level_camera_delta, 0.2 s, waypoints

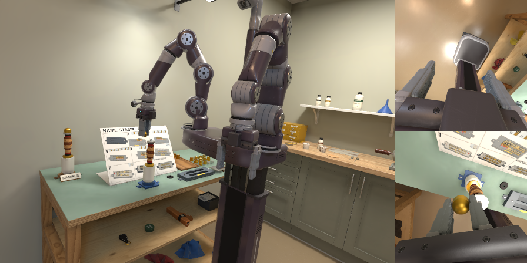R -241 226 1069, -6 100 -1, 34 3 94, 31. L 134 215 630, 1 100 1, -82 0 58, 94. Base. Camera 1363, 2 18 98, 100 -10 0

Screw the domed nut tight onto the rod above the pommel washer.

R536505511501495495469 L500500500500500500500 B500500500
